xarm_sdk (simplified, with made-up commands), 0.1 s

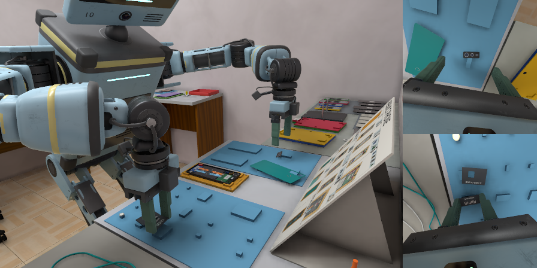R 519 -255 783, 0 -1 -100, -14 99 -1, 39. L 598 230 821, 0 0 -100, 0 100 0, 100. Base. Camera 855 -557 1098, -56 77 -31, 82 58 -5
right.set_servo_cartesian([518.7, -255.3, 783.3, -179.6, 0.2, -172.1])
right.set_gripper_position(303)
left.set_servo_cartesian([597.8, 230.3, 821.5, -179.9, -0.2, 179.9])
left.set_gripper_position(769)
base.move(0.0, 0.0, 0.0)

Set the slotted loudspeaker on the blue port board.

right.set_servo_cartesian([511.7, -236.6, 786.5, -179.7, 0.1, -159.6])
right.set_gripper_position(274)
left.set_servo_cartesian([597.9, 230.4, 821.3, -179.9, -0.1, 179.9])
